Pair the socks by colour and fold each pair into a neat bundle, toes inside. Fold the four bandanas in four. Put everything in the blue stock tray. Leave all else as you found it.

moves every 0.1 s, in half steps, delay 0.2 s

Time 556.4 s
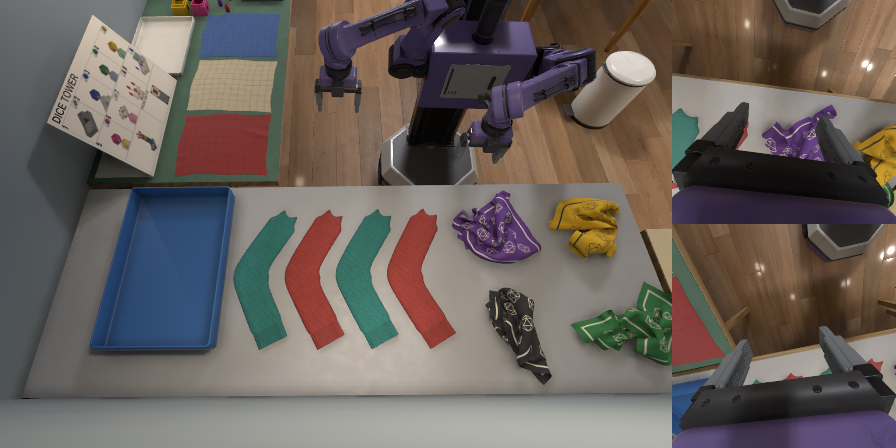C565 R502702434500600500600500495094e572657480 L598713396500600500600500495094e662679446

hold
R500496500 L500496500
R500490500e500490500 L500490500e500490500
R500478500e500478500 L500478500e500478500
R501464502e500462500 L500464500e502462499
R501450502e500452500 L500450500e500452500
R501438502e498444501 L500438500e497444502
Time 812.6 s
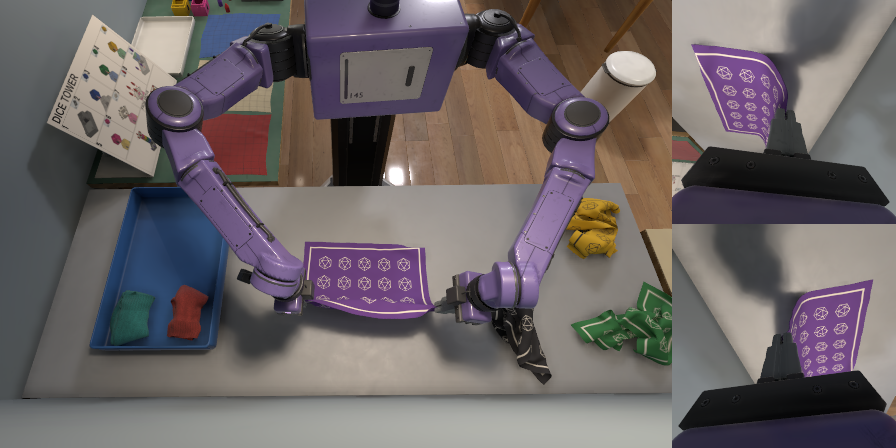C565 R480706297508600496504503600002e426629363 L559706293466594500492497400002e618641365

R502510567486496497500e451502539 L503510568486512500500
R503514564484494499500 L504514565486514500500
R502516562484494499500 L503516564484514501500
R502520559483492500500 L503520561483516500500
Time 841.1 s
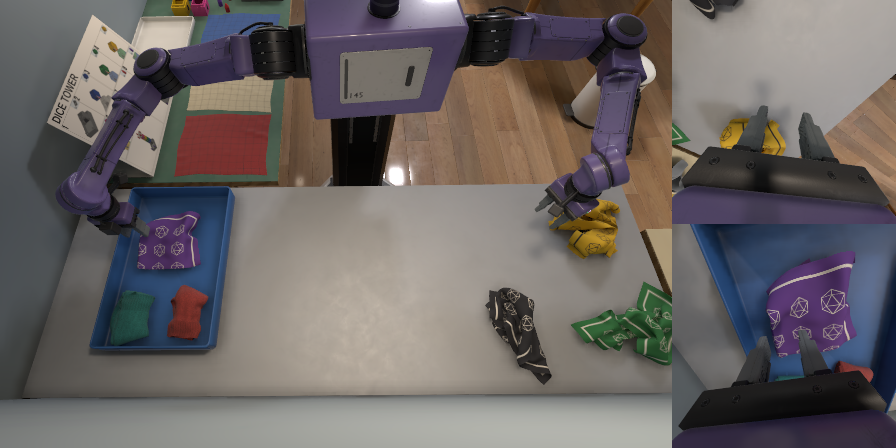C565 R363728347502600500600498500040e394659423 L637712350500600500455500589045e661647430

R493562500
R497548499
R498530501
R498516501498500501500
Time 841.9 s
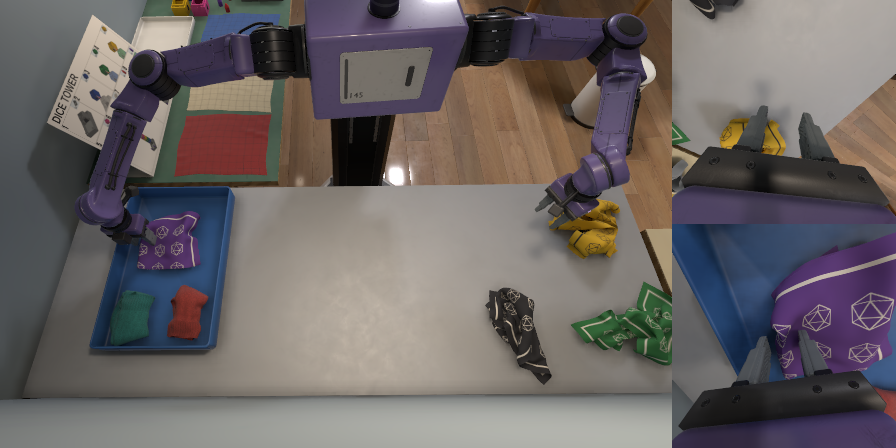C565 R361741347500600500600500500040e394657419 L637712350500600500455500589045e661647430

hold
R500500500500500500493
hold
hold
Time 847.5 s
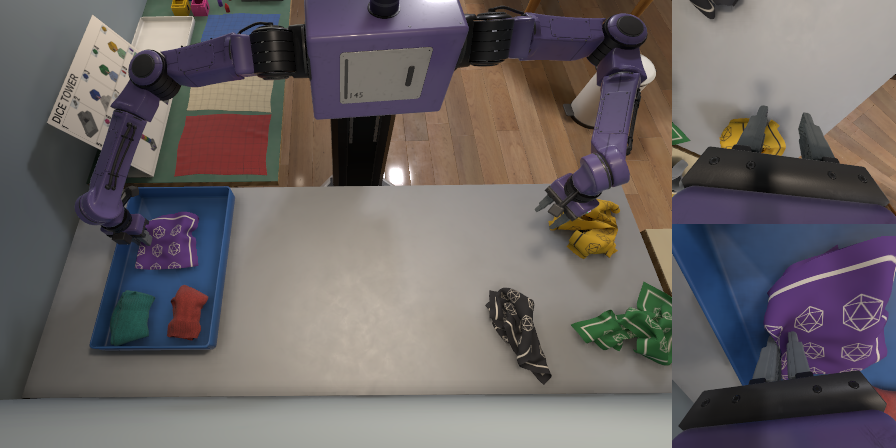C565 R361741347500600500600500500014e394657419 L637712350500600500455500589045e661647430

hold
R498500501500500500495
hold
hold
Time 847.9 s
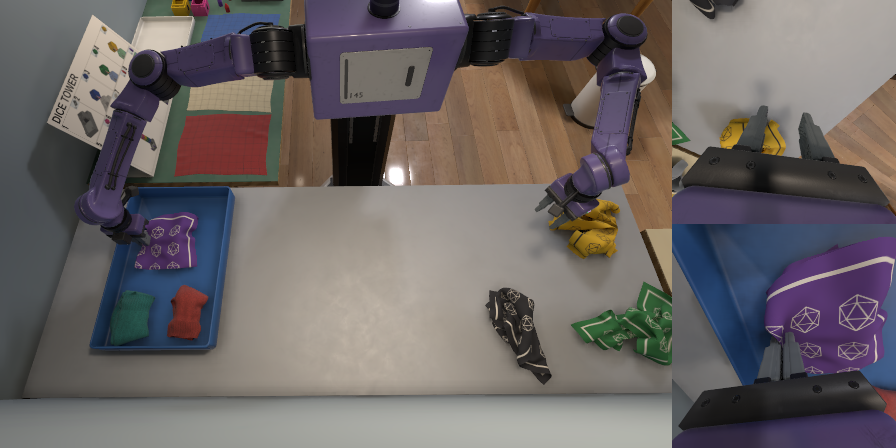C565 R361741347500600500600500500003e394657419 L637712350500600500455500589045e661647430

hold
hold
R504484499
R509468499
R516444499
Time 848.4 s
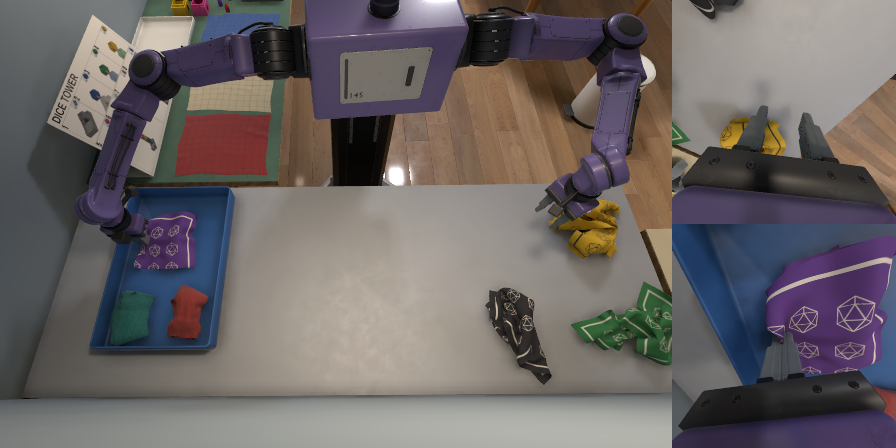C565 R361741347500600500600500500003e394657419 L637712350500600500455500589045e661647430

R522426500
R529410499
R534402500e503512525
R540400499e503508522
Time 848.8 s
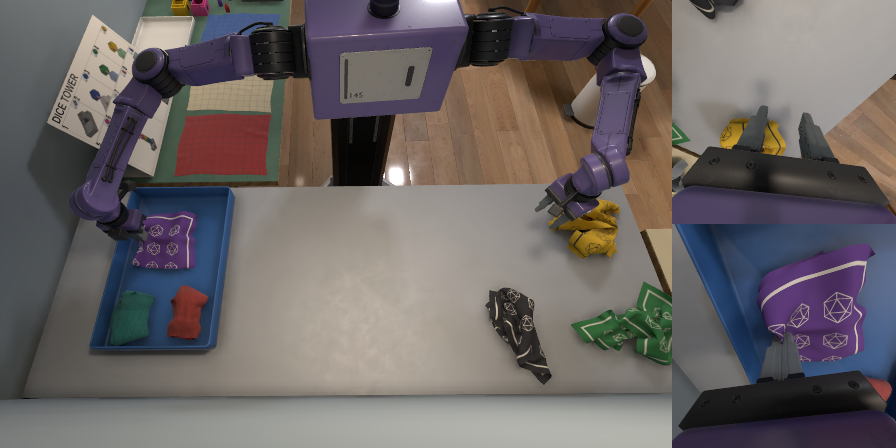C565 R364730346500600499600500500003e394659424 L637712350500600500455500589045e661647430

R543398499
R548398499
R550398499
R557398497
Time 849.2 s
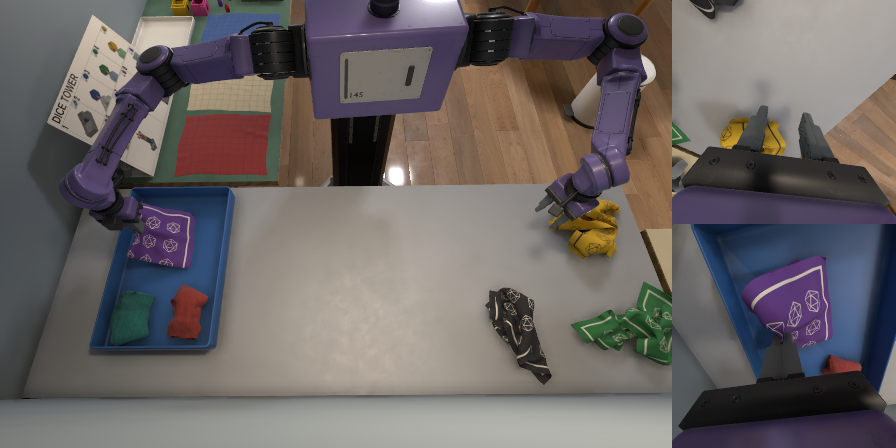C565 R371714346499600499600501500003e394660428 L637712350500600500455500589045e661646430

R561402497
R565410496
R571420497
R580432496
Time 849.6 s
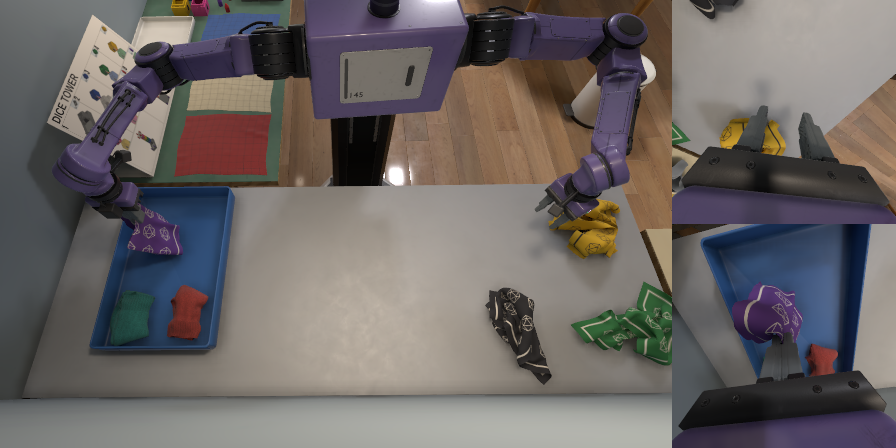C565 R380698346499600499600501500003e394658428 L637712350500600500455500589045e661646430

R588440497
R597448496
R605454498
R610464497
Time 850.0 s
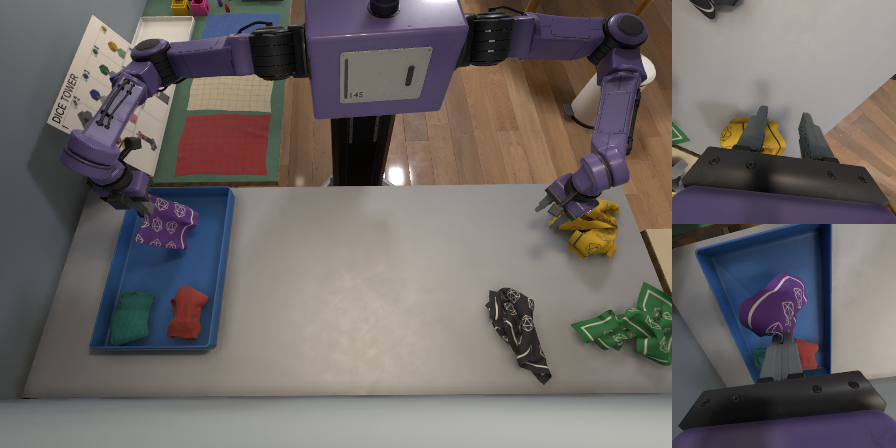C565 R393687345499600499600501500003e393654427 L637712350500600500455500589045e661646430

R613472497
R613484497
R613494497
R611504496
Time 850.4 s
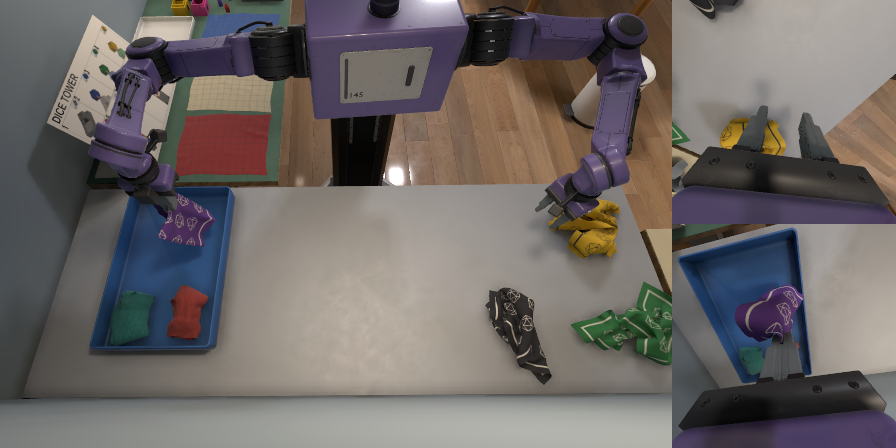C565 R411682345499600499600501500003e393651424 L637712350500600500455500589045e661646430

R610510497
R605516498
R598520498
R584522498
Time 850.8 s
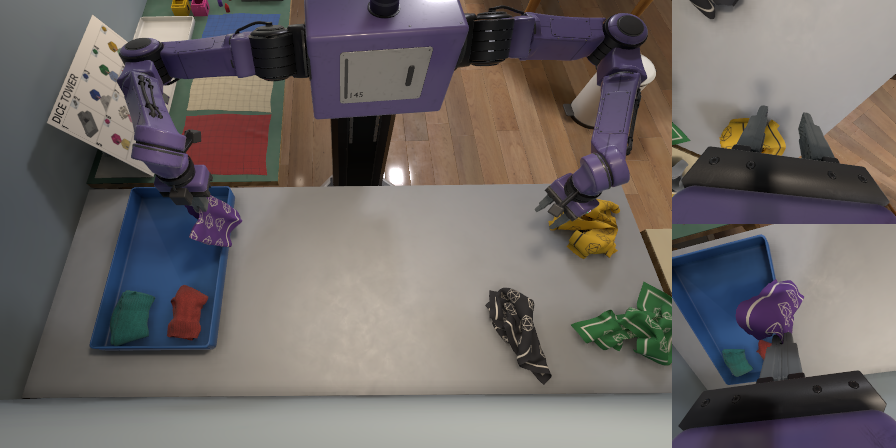C565 R428683344499600500600501500003e393648418 L637712350500600500455500589045e661646430

R567520498
R540514499
hold
hold
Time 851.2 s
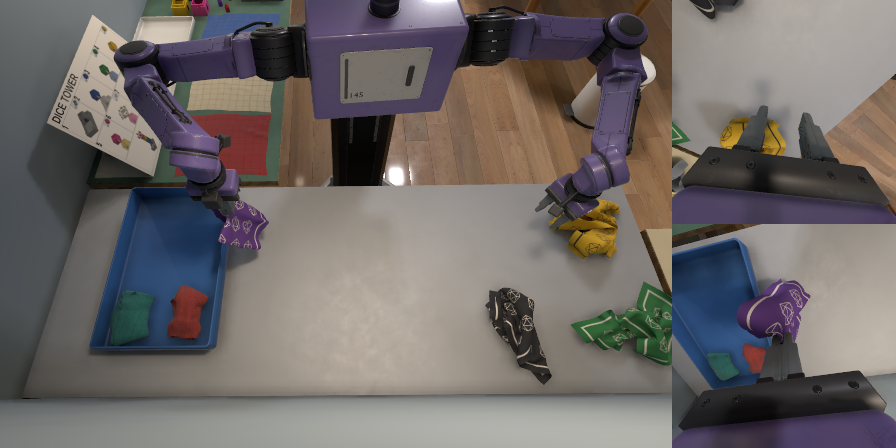C565 R440686344499600500600501500003e393645412 L637712350500600500455500589045e661646430

hold
R500500500
hold
hold
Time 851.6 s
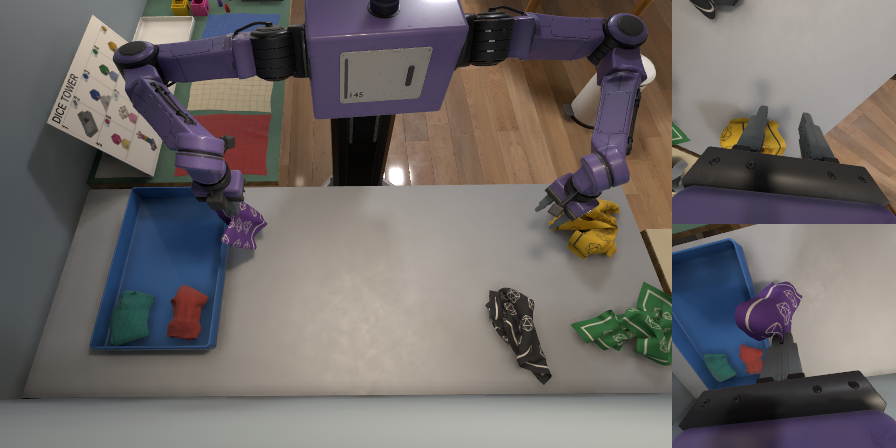C565 R441687344500600500600500500003e393645412 L637712350500600500455500589045e661646430

hold
hold
hold
hold
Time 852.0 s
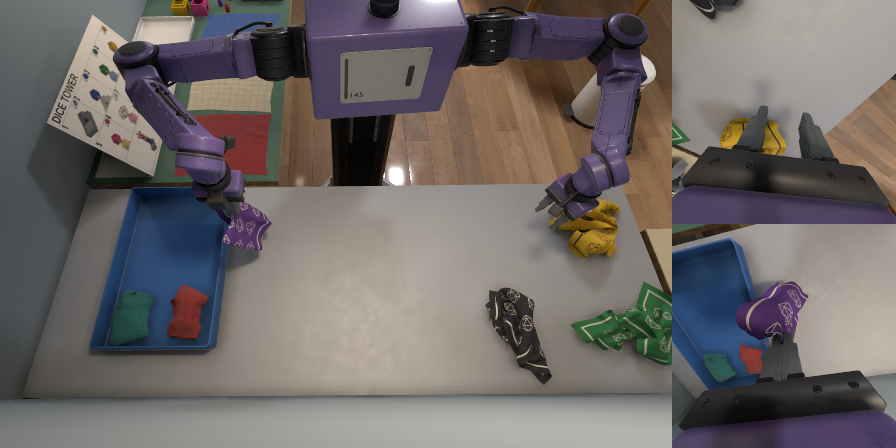C565 R441687344500600500600500500003e393645412 L637712350500600500455500589045e661646430

hold
hold
hold
hold
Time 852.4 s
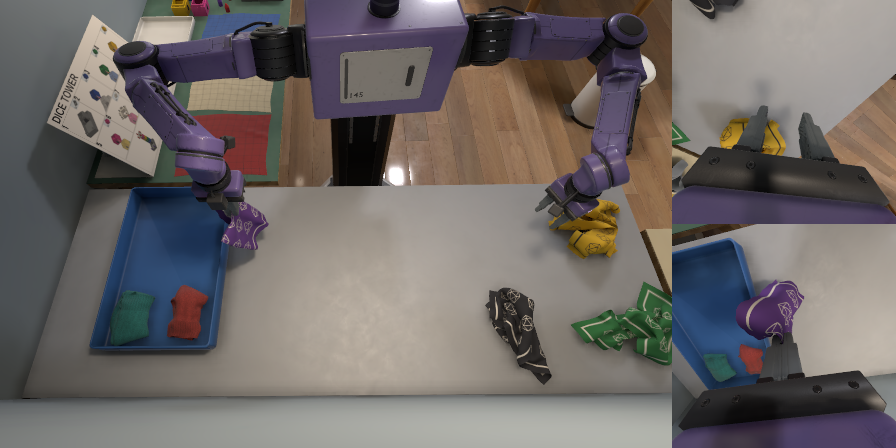C565 R441687344500600500600500500003e393645412 L637712350500600500455500589045e661646430

hold
hold
hold
hold
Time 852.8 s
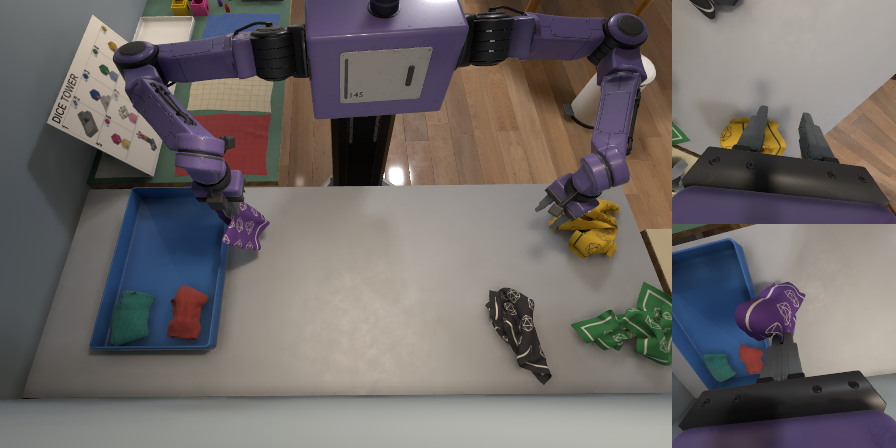C565 R441687344500600500600500500003e393645412 L637712350500600500455500589045e661646430

hold
hold
hold
hold
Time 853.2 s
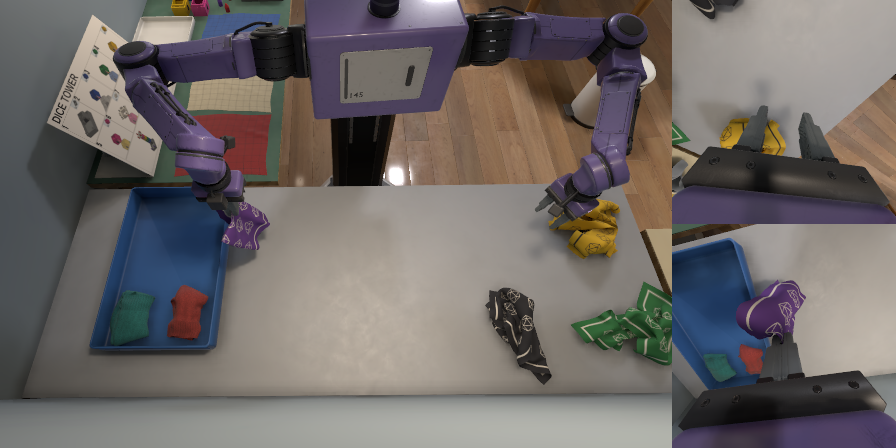C565 R441687344500600500600500500003e393645412 L637712350500600500455500589045e661646430

hold
hold
hold
hold
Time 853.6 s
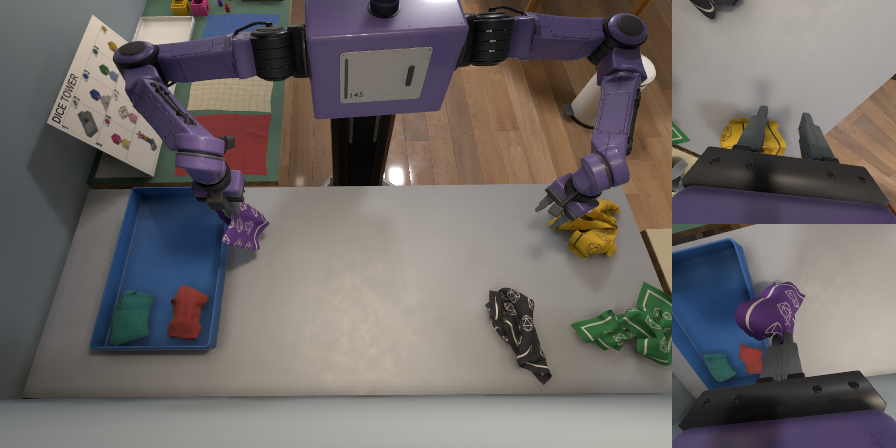C565 R441687344500600500600500500003e393645412 L637712350500600500455500589045e661646430

hold
hold
hold
hold
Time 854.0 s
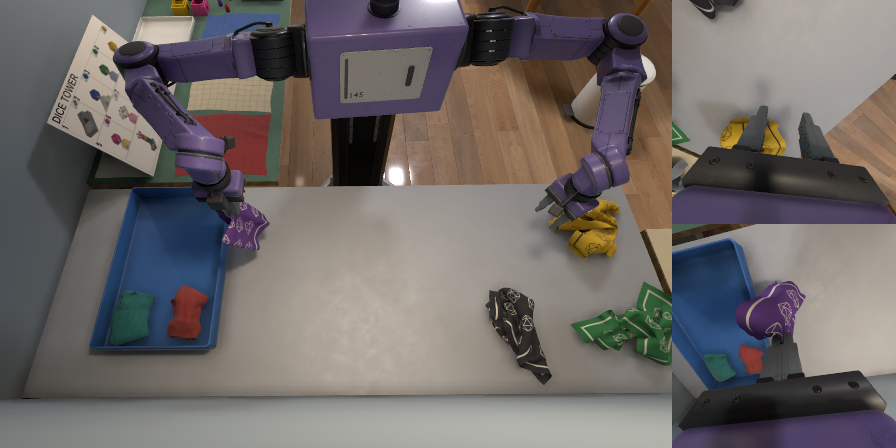C565 R441687344500600500600500500003e393645412 L637712350500600500455500589045e661646430

R484492501
R466482504
R440466505
R420456507
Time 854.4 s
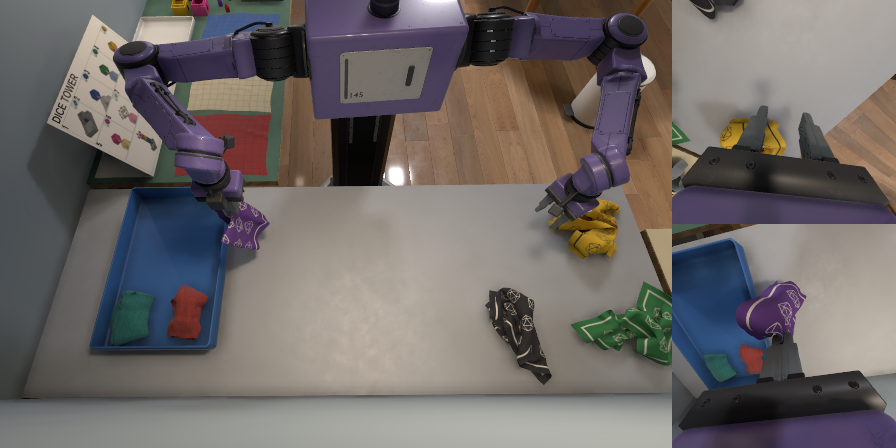C565 R439686344500600500600500500003e393645413 L637712350500600500455500589045e661646430

R401454508
R391458508
R384472508
R381482507
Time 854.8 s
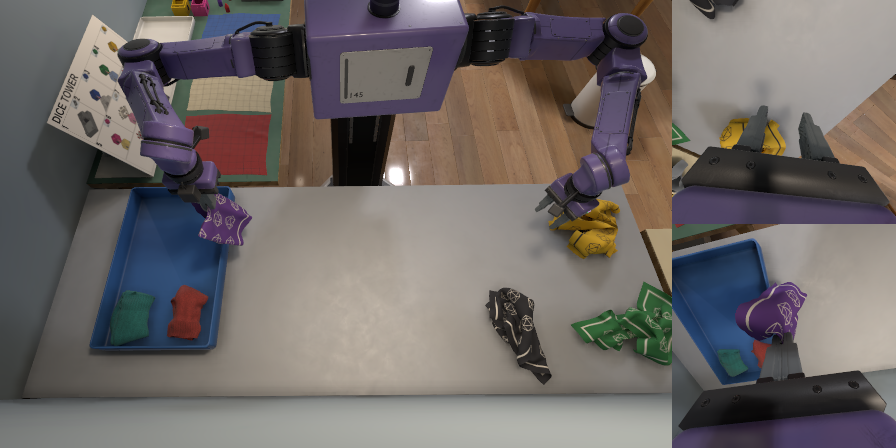C565 R425679345500600499600500500003e393648419 L637712350500600500455500589045e661646430

R378494507
R375498506
R373500506501500504500
R373500506
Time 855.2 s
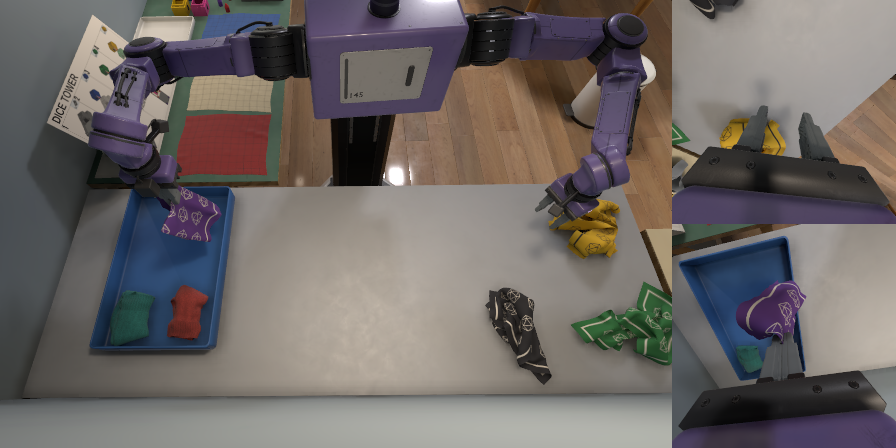C565 R405677346501600500600499500003e393651424 L637712350500600500455500589045e661646430

R371500507
R373500506501500504500e501510494
R371500507500500507500
R371500504
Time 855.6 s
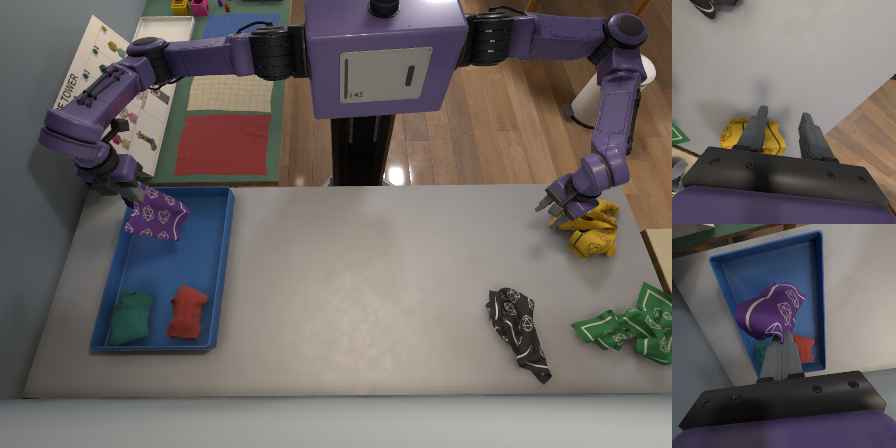C565 R385677347499600500600501500003e393652425 L637712350500600500455500589045e661646430

R370500505500500507500
R371500504500500507500
R365504506498500508500
R361508504500500510500
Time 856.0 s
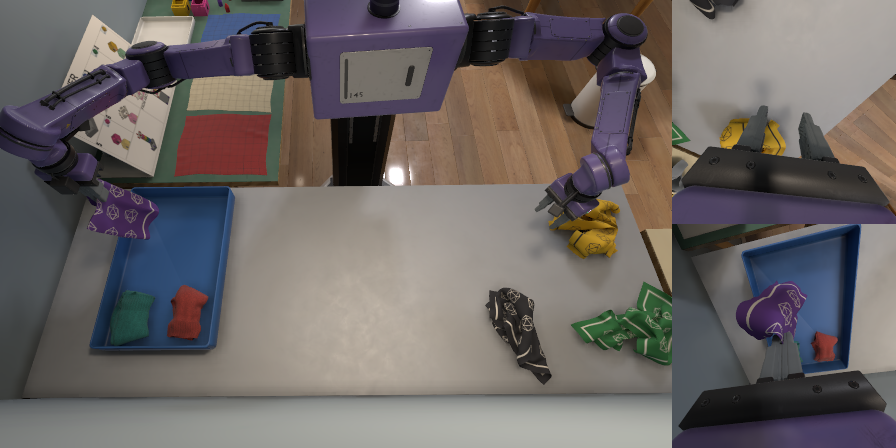C565 R364677348497600500600503500003e393652421 L637712350500600500455500589045e661646430

R361520504500500510500
R372532501501500512500
R405548500499500513500
R442560501499500516500
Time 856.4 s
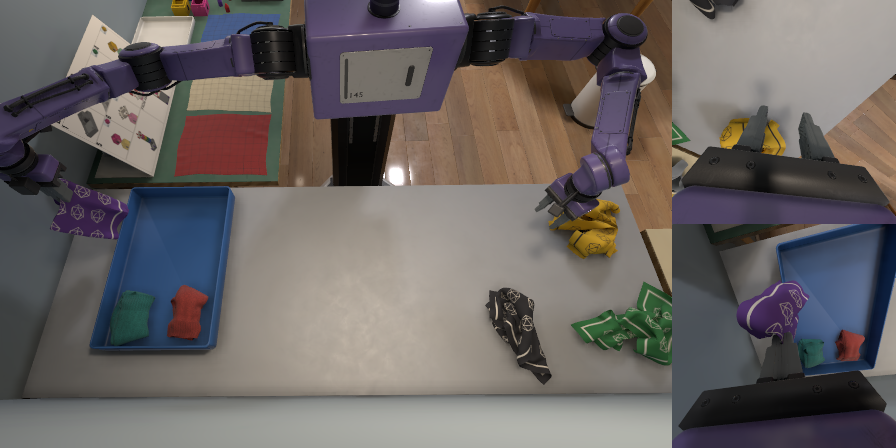C565 R342680349494600500600506500003e393647414 L637712350500600500455500589045e661646430

R474566501
R491564501500498510500
R497546499
hold
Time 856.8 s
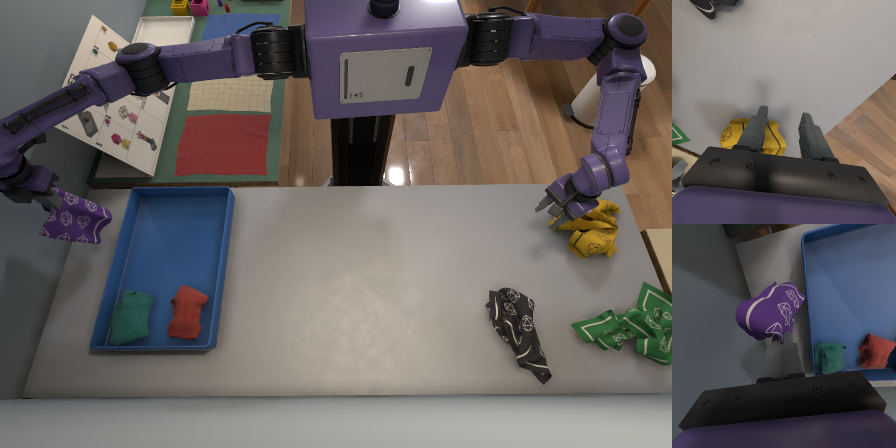C565 R335690349487599500599513500003e393648414 L637712350500600500455500589045e661646430

hold
hold
hold
hold
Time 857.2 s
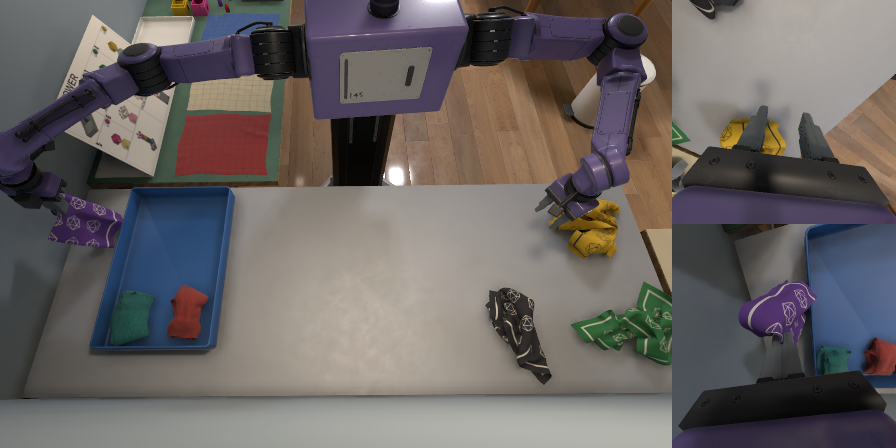C565 R335693349486599500599514501003e393648415 L637712350500600500455500589045e661646430

hold
hold
hold
hold
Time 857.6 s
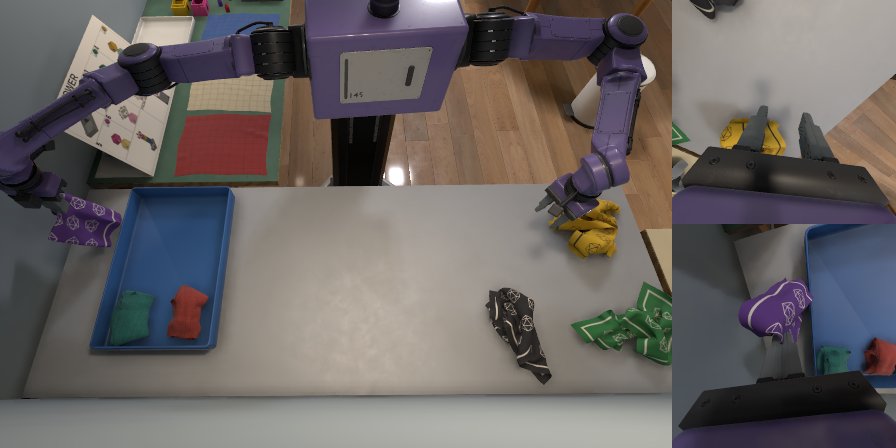C565 R335693349486599500599514501003e393648415 L637712350500600500455500589045e661646430

hold
hold
hold
hold
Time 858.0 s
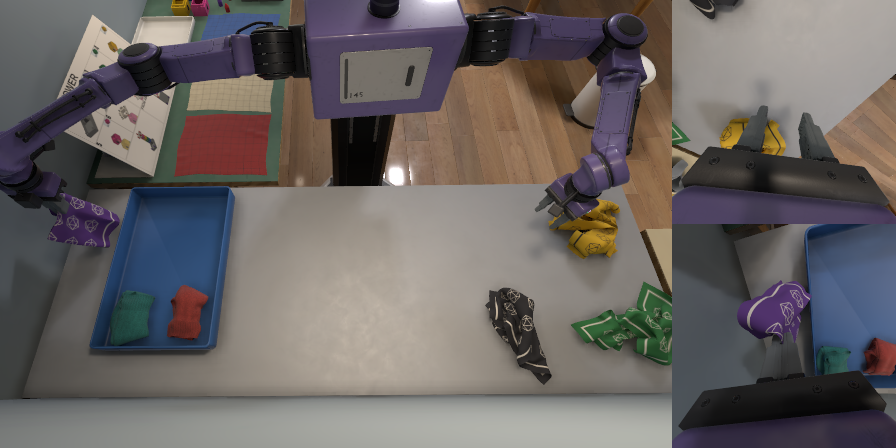C565 R335693349486599500599514501003e393648415 L637712350500600500455500589045e661646430

hold
hold
hold
hold
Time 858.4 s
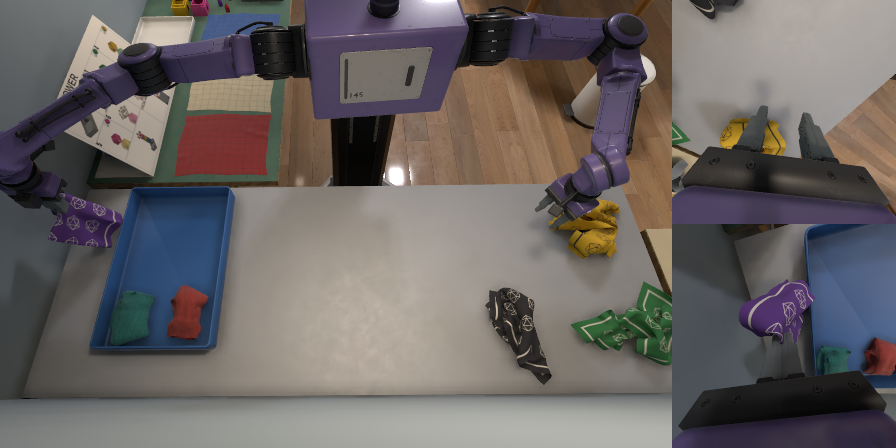C565 R335693349486599500599514501003e393648415 L637712350500600500455500589045e661646430

hold
hold
hold
hold
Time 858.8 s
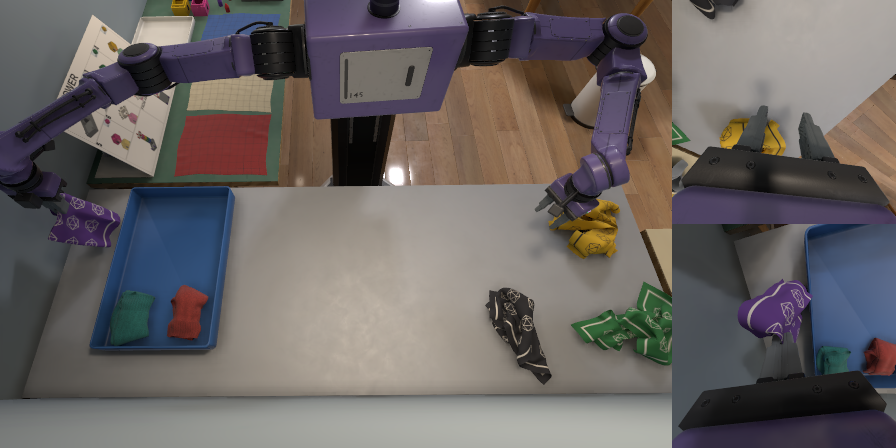C565 R335693349486599500599514501003e393648415 L637712350500600500455500589045e661646430

hold
R507508500498500501500
R512520499499500503500
R522534500
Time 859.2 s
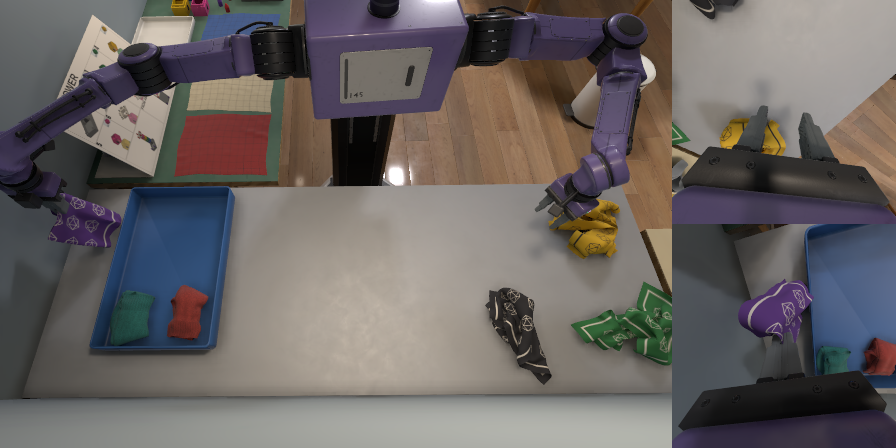C565 R335693349486599500599514501003e393649415 L637712350500600500455500589045e661646430

R528542498501500504500
R535550498
R540554499499500506500
R543554499499500506500
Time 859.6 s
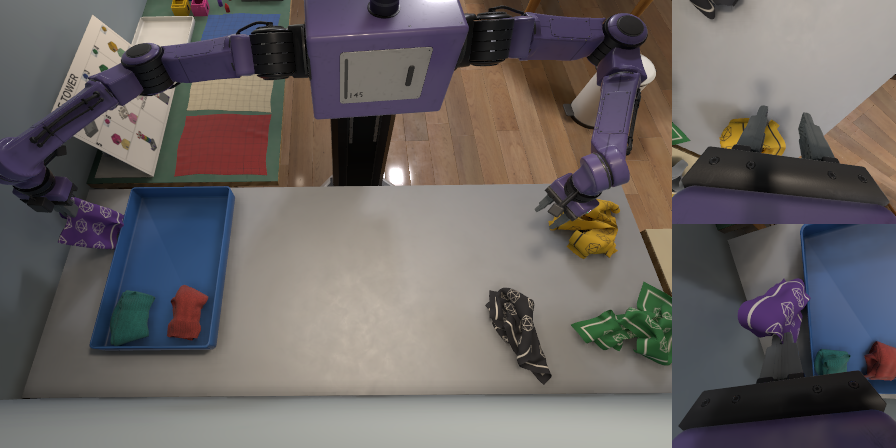C565 R339699348484599500599516501003e393652419 L637712350500600500455500589045e661646430

R548552499499500506500
R550548499500500507500
R550546499500500507500e506524530
R555544498498500508500e504524524
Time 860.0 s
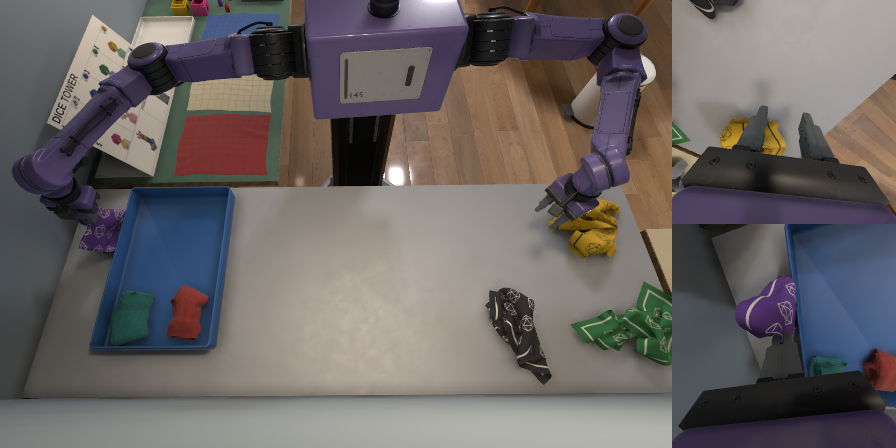C565 R346708348480598500598520501003e393656424 L637712350500600500455500589045e661646430

R556542500498500508500e505522525
R558540499500500510500e505516525
R559540501500500510500
R560538499500500510500
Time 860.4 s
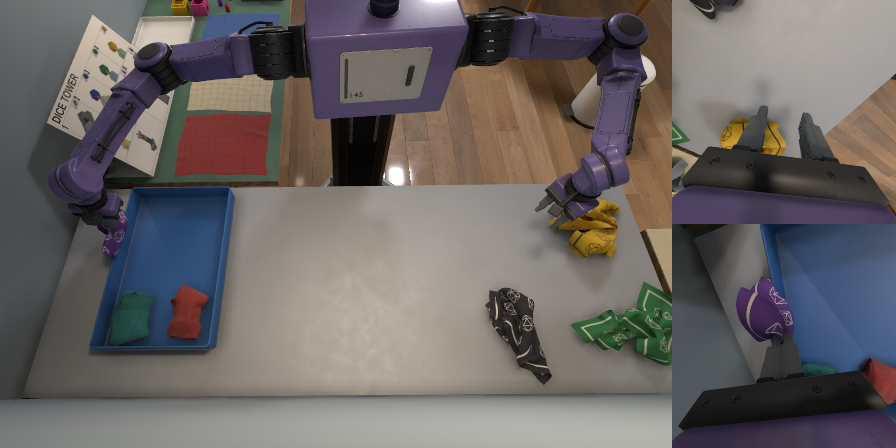C565 R355715348475597500597525501003e394659428 L637712350500600500455500589045e661646430

R560538499500500510500
R560536499500500510500
R560536499500500510500
R562534501500500510500
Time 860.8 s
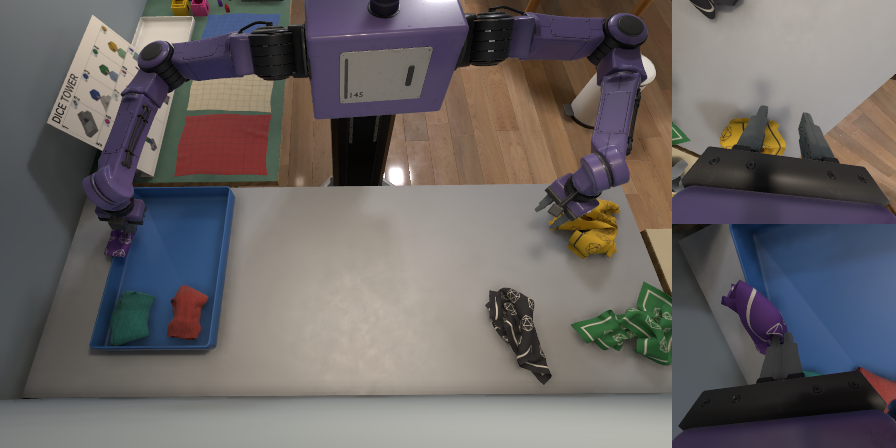C565 R365721348469595500595531501003e395660431 L637712350500600500455500589045e661646430

R563534500501500509500
R563532500501500509500
R563532500500500507500
R563530500498500508500
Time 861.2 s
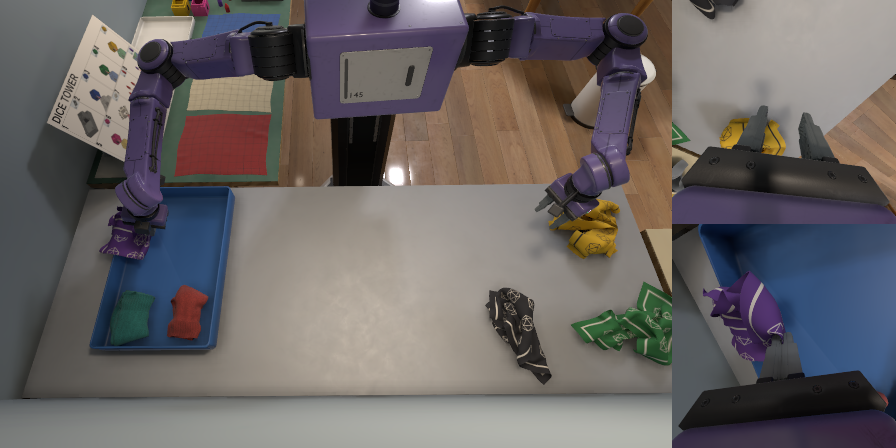C565 R375727348464593500593536500003e394659430 L637712350500600500455500589045e661646430

R564530502500500507500
R563528500500500507500e496488476
R566528500500500507500e496486469
R565526499500500507500e497486463
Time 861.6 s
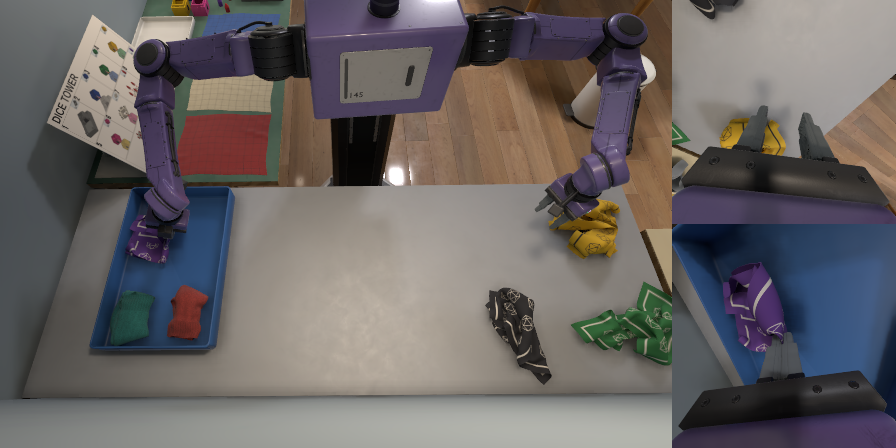C565 R385732348460592500592540500003e394657427 L637712350500600500455500589045e661646430

R568526499
R563522500499500506500
R559522501 L500500500
R550518502501500504500
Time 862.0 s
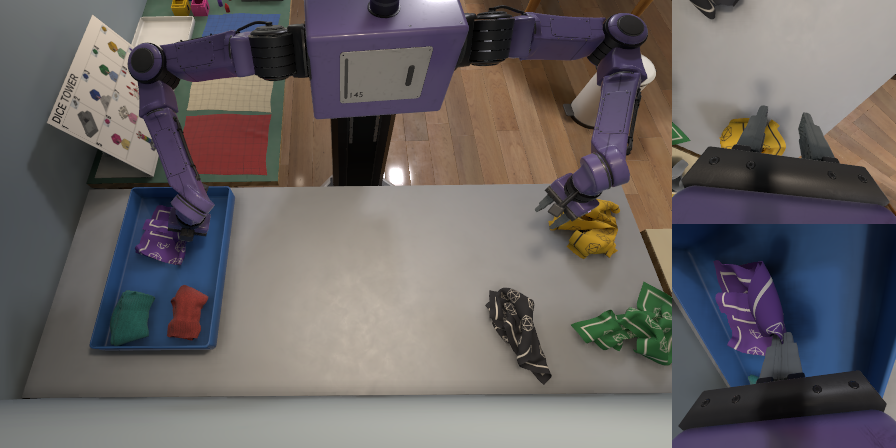C565 R396736348456590500590544500003e393654420 L637712350500600500455500589045e661646430

R540514501
R524508500
hold
hold
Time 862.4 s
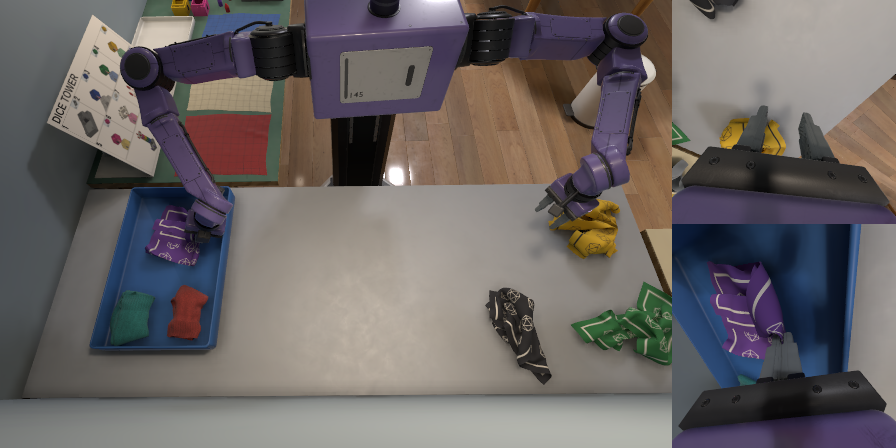C565 R403739348454589500589546500003e393650413 L637712350500600500455500589045e661646430

R501500502
hold
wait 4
R502502499498500501510
R504504499498500501516
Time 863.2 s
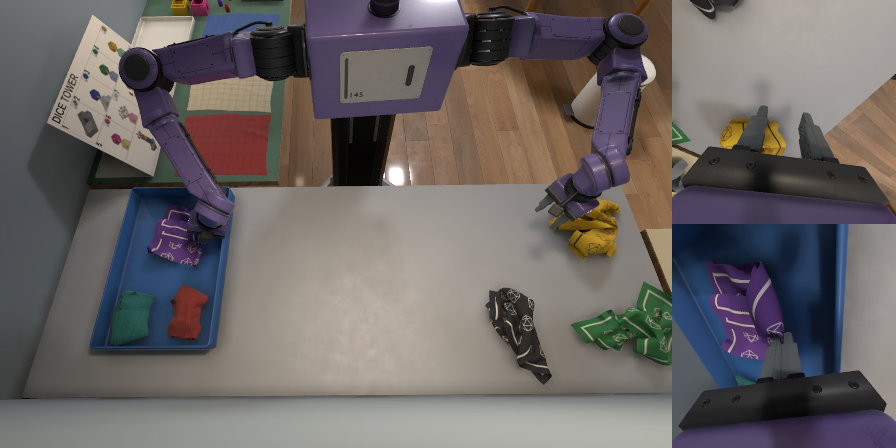C565 R404739348455589500589545500003e393650413 L637712350500600500455500589045e661646430

hold
R506506501500500500509
R506506501
R506506501
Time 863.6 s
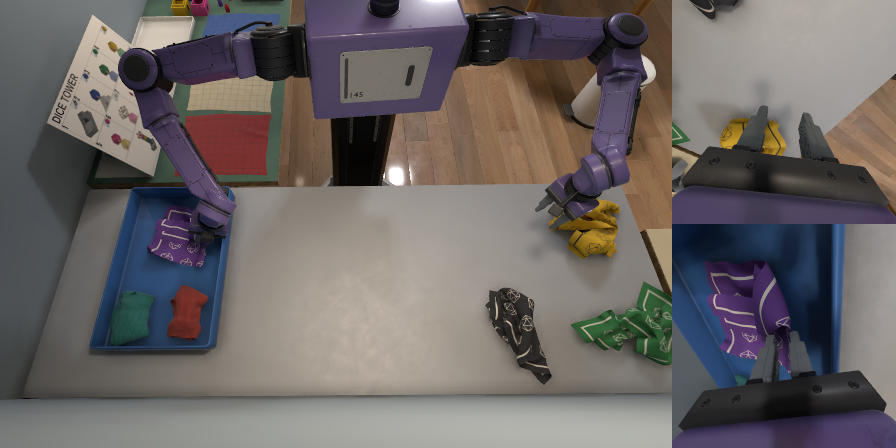C565 R404739348454589499589546500028e393650412 L637712350500600500455500589045e661646430

R504504499
hold
hold
hold
